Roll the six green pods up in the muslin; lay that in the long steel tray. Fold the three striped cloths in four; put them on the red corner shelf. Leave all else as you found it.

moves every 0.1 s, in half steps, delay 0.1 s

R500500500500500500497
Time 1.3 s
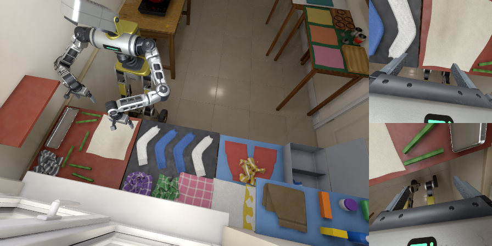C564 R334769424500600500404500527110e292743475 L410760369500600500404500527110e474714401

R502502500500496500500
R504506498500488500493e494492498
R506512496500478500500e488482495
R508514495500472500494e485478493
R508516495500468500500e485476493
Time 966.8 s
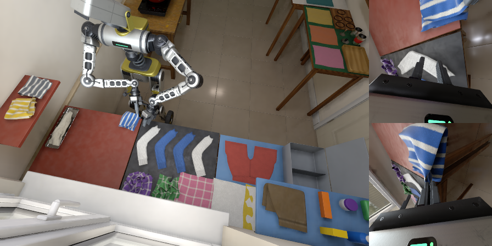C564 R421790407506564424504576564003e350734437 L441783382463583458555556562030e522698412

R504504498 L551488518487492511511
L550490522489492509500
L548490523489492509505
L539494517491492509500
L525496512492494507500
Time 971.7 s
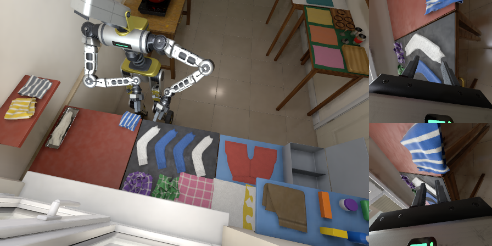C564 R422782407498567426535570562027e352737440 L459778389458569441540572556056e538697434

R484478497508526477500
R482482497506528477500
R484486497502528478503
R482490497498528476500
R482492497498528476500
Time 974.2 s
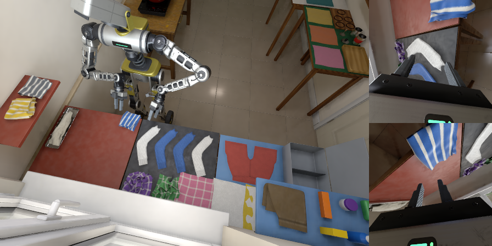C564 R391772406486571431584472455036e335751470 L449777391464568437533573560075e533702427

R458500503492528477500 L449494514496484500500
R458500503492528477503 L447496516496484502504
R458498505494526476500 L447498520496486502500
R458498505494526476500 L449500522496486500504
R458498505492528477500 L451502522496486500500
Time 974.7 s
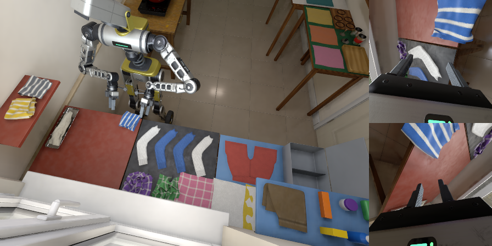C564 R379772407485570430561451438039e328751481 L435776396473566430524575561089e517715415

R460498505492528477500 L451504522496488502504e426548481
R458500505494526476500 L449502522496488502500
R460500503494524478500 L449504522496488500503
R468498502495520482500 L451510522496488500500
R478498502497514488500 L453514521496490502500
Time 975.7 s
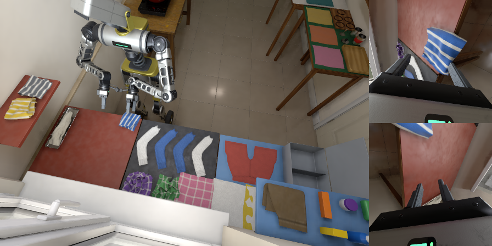C564 R366771408482569430526434429039e322749493 L410783407485562423512579561096e482739414

hold
hold
hold
L500508500e498496496
L500518500
L500524500
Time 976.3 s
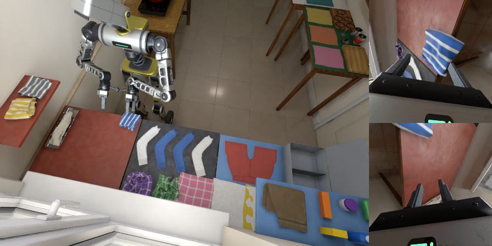C564 R366771408482569430526434429039e322748493 L409784407485562423512579561096e480740415

L502530502
L500532502
L500532500
L500532500
L500532498
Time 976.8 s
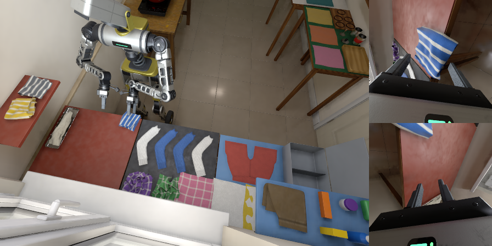C564 R366771408482569430526434429039e322748493 L409792407485562423512579561096e480742417

L497526490
L495520480
L492510473
L492500471
L494498476
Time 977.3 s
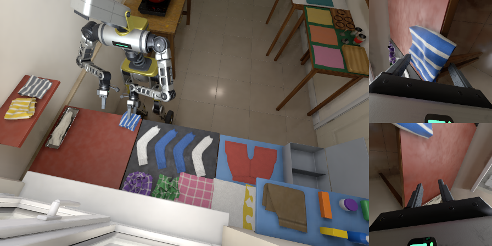C564 R366771408482569430526434429039e322748493 L408798403485562423512579561096e479743418

L497498484e497490490
L497498492
hold
L500500500
hold
L500500500500500500491
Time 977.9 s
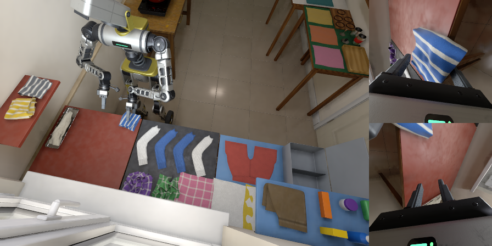C564 R366771408482569430526434429039e322748493 L407798399485562423512579561096e478741416

L500500502
L502498504500500500491
L500498506
L500498506500500500492
L500498506
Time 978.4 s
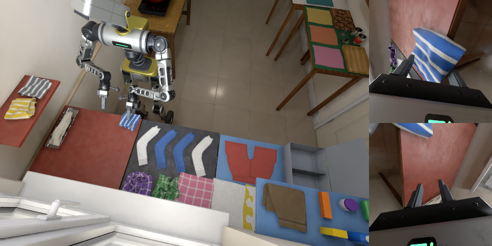C564 R366771408482569430526434429039e322748493 L407797400485562423512579561071e479741416

L502498506500500500491
L502498506
L500498506500500500492
L500498506
L500498506500500500491
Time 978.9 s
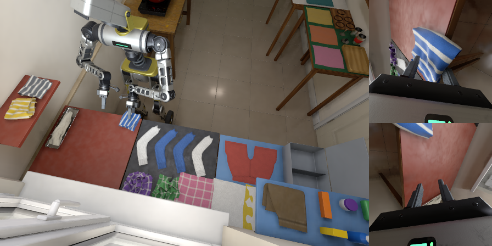C564 R366771408482569430526434429039e322748493 L407797402485562423512579561054e479741416

L502498506
L500498506500500500492
L500498506
L500498506500500500491
L502498506
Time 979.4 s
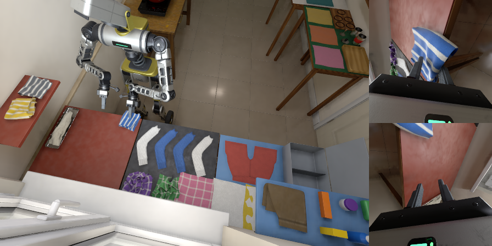C564 R366771408482569430526434429039e322748493 L408796404485562423512579561028e479742417

L502498504500500500497
L500498502
L500496502500500500490
L500502506500500500490
L501508508500500500493
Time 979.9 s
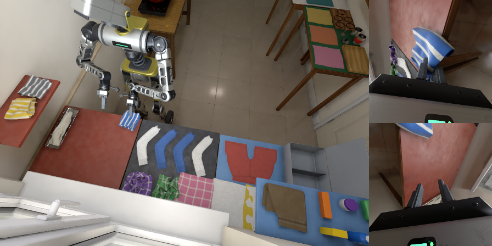C564 R366771408482569430526434429039e322748493 L408796405485562423512579561015e479742417

L500506506500500500493
L500502502500500500495
L500502500500500500495
hold
hold
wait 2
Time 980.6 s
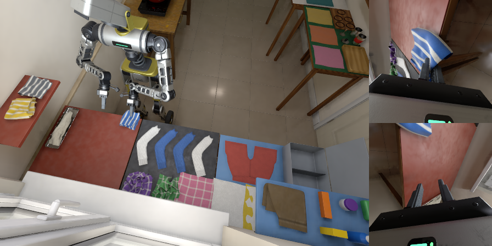C564 R366771408482569430526434429039e322748493 L408797406485562423512579560008e479743418

L500492500
L500484498
L497476492
L497470488
L497466486502500500500
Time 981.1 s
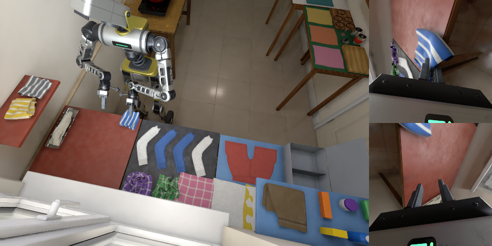C564 R366771408482569430526434429039e322748493 L408793405485562423512579561007e479742417

L497468486e501484482
L495470484504500500500e499482480
L495472486
L497476488
L497484492502500500500
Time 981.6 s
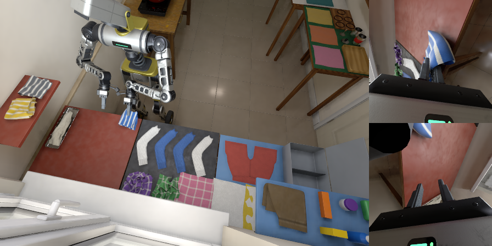C564 R366771408482569430526434429039e322748493 L407784401485564425512577563007e479738413

hold
L500498498
hold
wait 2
L500490494496500500500
L497480486494500500500
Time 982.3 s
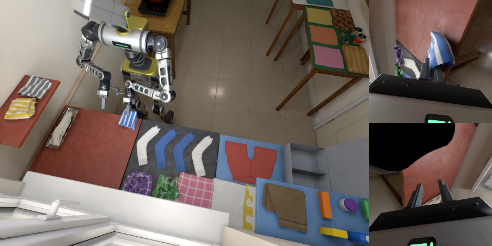C564 R366771408482569430526434429039e322748493 L407783400485565425512576563007e480737412

L494470478490500501500
L494462472488500503500
L496458470488500503500
L498458470488500503500
L496460472490500503500
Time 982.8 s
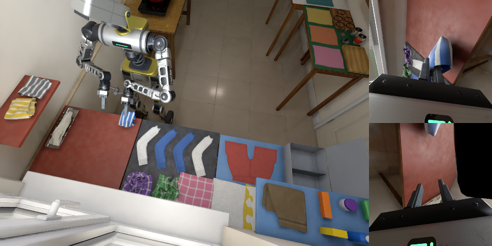C564 R366771408482569430526434429039e322748493 L405774394484557420511582556007e480734409

L498460474492500501500e499478484
L500458474492500501500e501476482
L500458474492500501500
L500460474494500500500
L502460474496500502500
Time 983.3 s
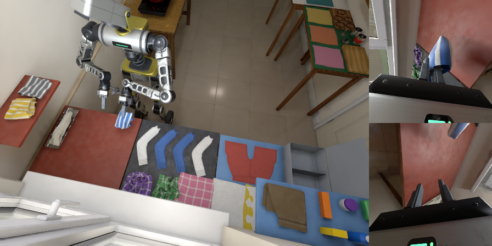C564 R366771408482569430526435429039e322749493 L405763386483550415510587549007e480728405

L502458474494502502500
L502460476494502500500
L501470480496500500500
L501480486
L499488492498500500500
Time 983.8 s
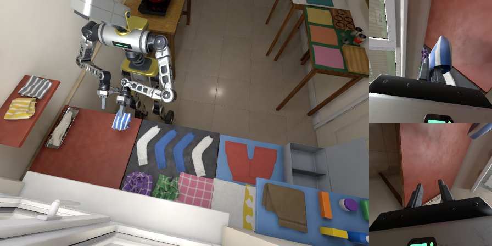C564 R366771408482569430526434429039e322749493 L406752380482546413509589545007e483723402

L500496498
hold
hold
hold
hold
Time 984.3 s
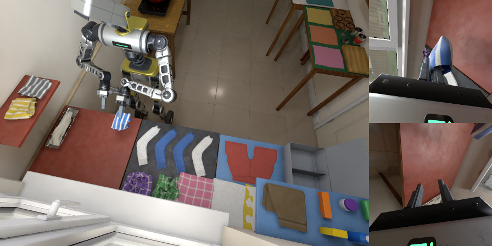C564 R366771408482569430526434429039e322749493 L406751379482545413509589544007e483722402

hold
hold
hold
hold
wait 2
L507488491500502500500
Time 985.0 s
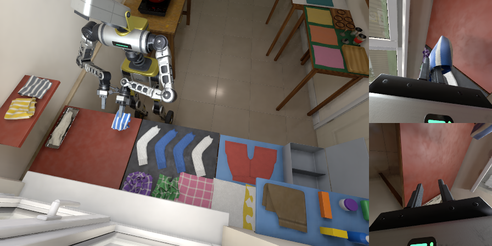C564 R366771408482569430526434429039e322749493 L406751379482545413509589544007e483722402

L515472483500504500500
L524460476500506500500e541462491
L530450470500508500500
L532446466500508500500
L532446468500508500500
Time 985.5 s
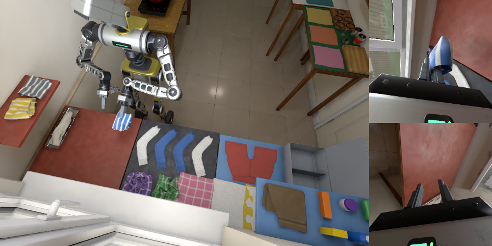C564 R366771408482569430526434429039e322748493 L411741373478545414512589544007e491715400

L532446468500508500500
L532446468500508500500
L532446466500508500500
L532448468500508500500
L532448468500508500500
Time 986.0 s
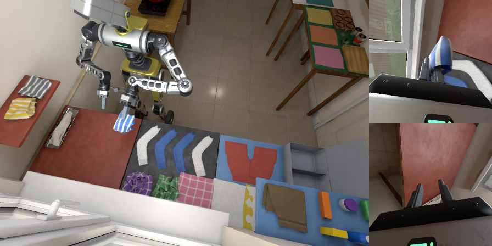C564 R366771408482569430526434429039e322748493 L420726364471546416515589543007e507703403

L532446468500508500500e548460523
L536448469500506500500e544460525
L542450475500508500500e551466534
L549454482500508500500e553472542
L553458488500508500500e554474548
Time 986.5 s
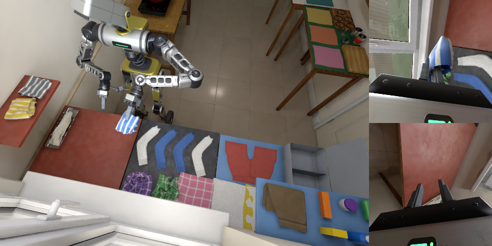C564 R366771408482569430526435429039e322748493 L431712356465546418519589542007e520693410

L555460490500508500500
L557462490500508500500
L557462490500508500500
L558462492500508500500
L558462492500508500500
